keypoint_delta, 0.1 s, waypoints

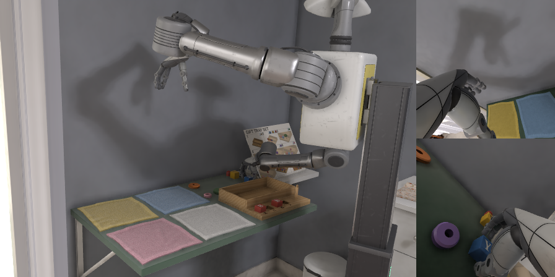R 241 640 1958, 5 96 26, -63 -17 76, 58, tips 13 14 134, 26 87 135, 7 88 135, -11 43 71. L -129 141 1545, 0 100 0, 87 0 -49, 104, tips 9 10 133, 25 -112 135, 6 -113 135, -11 -113 131. Base. Camera 669, 1 22 98, 100 -4 0

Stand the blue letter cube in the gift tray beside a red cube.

R499500500499498503504500496t501504500i500498500m500498500r500500500 L500500499500500500500500500 B500500500
